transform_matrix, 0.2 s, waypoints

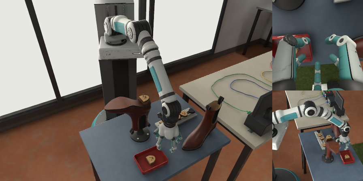R 689 252 71, 1 0 -100, 58 81 0, 72, tips 0 -44 147, 42 -13 147, 25 36 147, -26 36 147, -42 -14 147. Base. Camera 1348 49 951, -79 5 -62, 7 100 0
matrix: -0.812 0.584 0.006 0.689 0.584 0.812 -0.004 0.252 -0.007 0.001 -1.000 0.071; gripper: 0.072; thumb: 0.000 -0.044 0.147; index: 0.042 -0.013 0.147; middle: 0.025 0.036 0.147; ring: -0.026 0.036 0.147; little: -0.042 -0.014 0.147
base: 0.000 0.000 0.000

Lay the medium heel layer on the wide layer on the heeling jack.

matrix: -0.371 0.929 0.003 0.650 0.929 0.371 0.000 0.275 -0.001 0.003 -1.000 0.071; gripper: 0.071
base: -0.001 0.001 0.000
